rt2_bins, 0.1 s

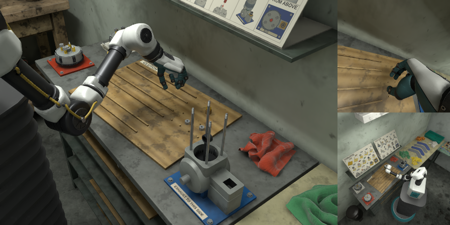R 511 -358 119, 0 0 -100, 66 -75 0, 25, tips 14 27 125, 23 67 125, 6 67 125, -10 40 66, -21 39 60. Base. Camera -363 -798 759, 70 36 -61, 46 -89 0

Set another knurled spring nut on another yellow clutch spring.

0 127 126 128 128 129 142 187 128 128 128 128 128 128 128 128 128 128 128 128 128 128 128 128 128 128
